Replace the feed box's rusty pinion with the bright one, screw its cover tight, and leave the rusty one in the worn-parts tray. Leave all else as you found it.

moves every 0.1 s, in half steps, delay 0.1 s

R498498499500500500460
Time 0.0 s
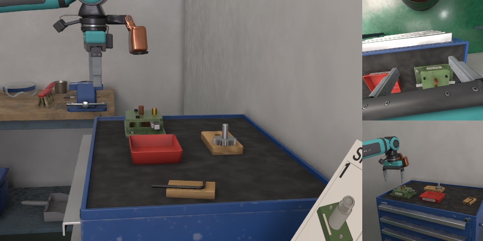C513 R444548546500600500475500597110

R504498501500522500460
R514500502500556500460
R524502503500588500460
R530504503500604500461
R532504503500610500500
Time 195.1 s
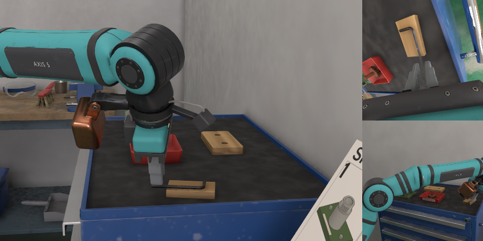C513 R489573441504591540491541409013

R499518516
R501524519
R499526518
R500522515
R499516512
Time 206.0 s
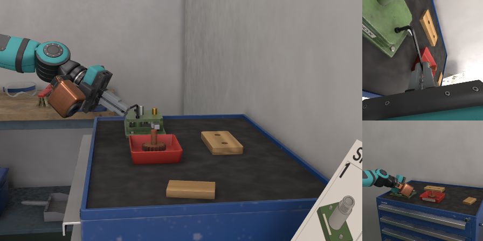C513 R467563529583548473546412486004

hold
R501492502
R499486504
R499480504
R498472506
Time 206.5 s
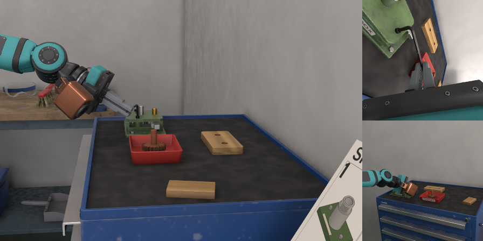C513 R469563529586548482548413491004

R502464513501492498500
R505458526500482500500
R511464547500470500500
R516474567500460500500
R519488578500456500500
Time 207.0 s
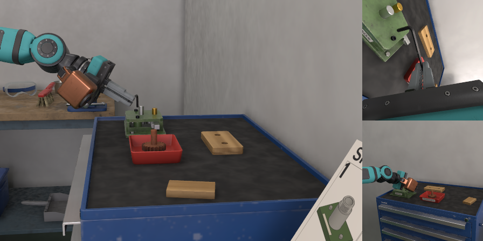C513 R470557533587549489548413495004

R520494581501454498500
R518502576501458498500
R515510565501464498500
R508516546501474498500
R502522528502484501500
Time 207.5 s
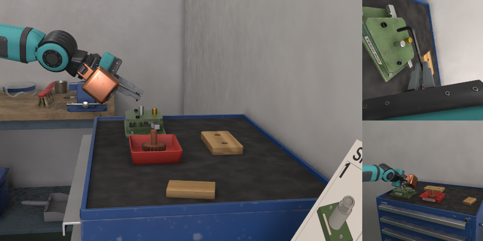C513 R474556548586548514547412509004

R501520513
R498512506500496500500
hold
hold
hold
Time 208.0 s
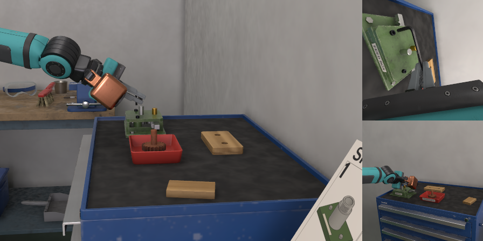C513 R475560552585548521547412512004

R500498500
R504500501499492502500
R508500502499484502500
R511500505499478502500
R513500506500476500500
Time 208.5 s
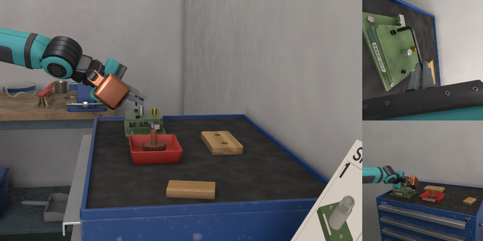C513 R475560552583549525547413515004

R513500506500476500500
R511502505500476500500
R507504504
R503504503500490500500
R499506502
